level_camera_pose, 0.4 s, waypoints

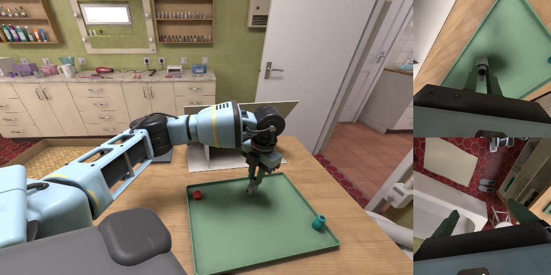R 395 222 -186, 0 100 0, -67 0 74, 110. L 159 406 397, -1 100 0, 59 0 -81, 20. Base. Head 48 32. Camera 476, 0 53 85, 100 0 0
R599556204500600500433500574110 L540601349499600500559500419020 B500500500 E500500

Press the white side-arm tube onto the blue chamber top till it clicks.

L539595349499600500558500419000 E499500
